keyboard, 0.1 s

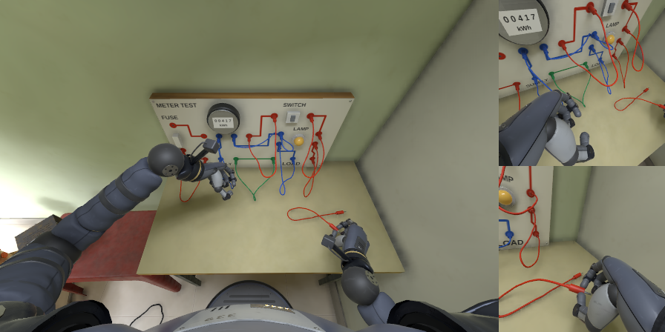R 290 618 218, -11 86 50, 74 -26 62, 1, tips 17 34 106, 19 56 108, 7 45 63, -10 42 56, -22 42 51. L -48 482 285, 53 76 -37, -15 -34 -93, 17, tips 17 -25 107, 17 -70 108, 6 -43 74, -10 -40 66, -22 -40 59. Base. Head 0 52. Camera 694, 0 78 62, 100 0 0

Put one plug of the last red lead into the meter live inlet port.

R> a21 r6 w4 i1 q3 l1 x1 thumb 1 -2 1 index 0 2 2 ring 0 1 -1
